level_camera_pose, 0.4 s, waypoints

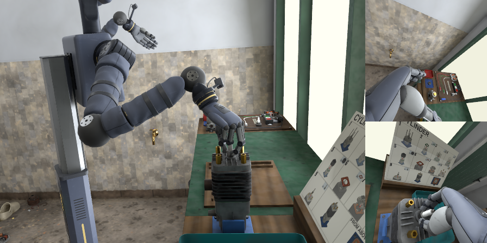R 112 315 846, 1 100 0, 77 0 -64, 14, tips 14 30 124, 24 59 125, 6 58 125, -10 42 56, -22 42 51. L -158 21 1869, 82 54 -17, 1 -32 -95, 96, tips 15 12 123, 21 -106 124, 4 -106 125, -13 -107 122, -28 -104 102. Base. Camera 576, -2 26 97, 100 7 0
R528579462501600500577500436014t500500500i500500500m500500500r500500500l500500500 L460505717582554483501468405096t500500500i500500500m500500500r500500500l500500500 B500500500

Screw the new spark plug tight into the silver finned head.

R528579462500600500524500403000t502516495i498491497m500492497r500501499 L461505717
